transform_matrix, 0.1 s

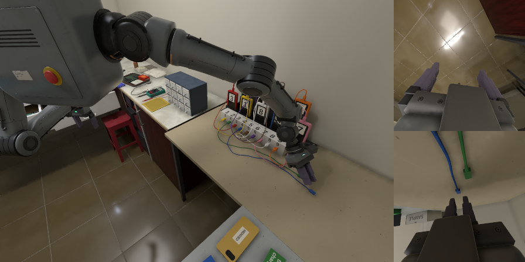R 57 -830 49, -53 -46 -71, 65 -76 0, 18. L 247 304 85, 0 0 -100, 0 -100 0, 94. Base. Camera -455 -503 672, 76 18 -62, 19 -98 -5
right matrix: 0.537 0.654 -0.534 0.057 0.462 -0.757 -0.463 -0.830 -0.706 0.002 -0.708 0.049; gripper: 0.018
left matrix: 1.000 0.000 0.000 0.247 0.000 -1.000 0.000 0.304 0.000 0.000 -1.000 0.085; gripper: 0.094
base: 0.000 0.000 0.000

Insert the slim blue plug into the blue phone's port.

right matrix: 0.538 0.654 -0.532 0.046 0.462 -0.756 -0.463 -0.839 -0.705 0.004 -0.709 0.033
left matrix: 1.000 0.000 0.000 0.247 0.000 -1.000 0.000 0.305 0.000 0.000 -1.000 0.085
